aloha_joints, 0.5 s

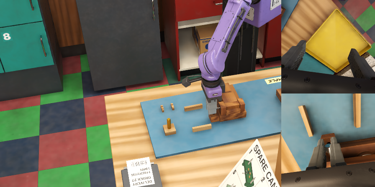R joints 143 22 -60 96 45 -60 -123, 304 -647 949, 0 0 -100, -86 51 0, 14. L joints 144 -12 49 64 12 -101 80, 478 -79 1149, 0 0 -100, 0 100 0, 94. Torso joints 734. Base. Camera 1167 -1580 2114, -62 45 -65, 65 76 -9
[2.520, -0.201, 0.847, 1.115, 0.209, -1.765, 1.397, 1.00, 2.495, 0.382, -1.051, 1.672, 0.787, -1.042, -2.139, 0.15, 0.734, 0.000, 0.000, 0.000]

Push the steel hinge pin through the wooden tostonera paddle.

[2.520, -0.201, 0.847, 1.114, 0.210, -1.767, 1.397, 1.00, 2.499, 0.349, -1.032, 1.705, 0.787, -1.029, -2.124, 0.00, 0.734, 0.000, 0.000, 0.000]
